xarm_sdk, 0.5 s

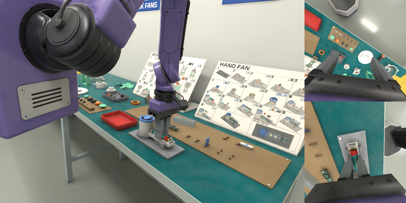R 350 -299 42, 0 0 -100, -92 38 0, 17. L 510 280 329, 0 0 -100, 0 100 0, 94. Base. Camera -196 -498 342, 87 38 -31, 42 -90 6
right.set_servo_cartesian([350.0, -299.1, 42.0, -180.0, -0.1, -112.4])
right.set_gripper_position(152)
left.set_servo_cartesian([509.6, 279.9, 329.5, -180.0, 0.0, -180.0])
left.set_gripper_position(850)
base.move(0.0, 0.0, 0.0)

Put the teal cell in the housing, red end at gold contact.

right.set_servo_cartesian([349.2, -298.6, 43.4, -180.0, -0.1, -112.4])
right.set_gripper_position(288)
left.set_servo_cartesian([509.8, 279.8, 329.4, -180.0, 0.0, -180.0])
base.move(0.2, 0.1, 0.0)
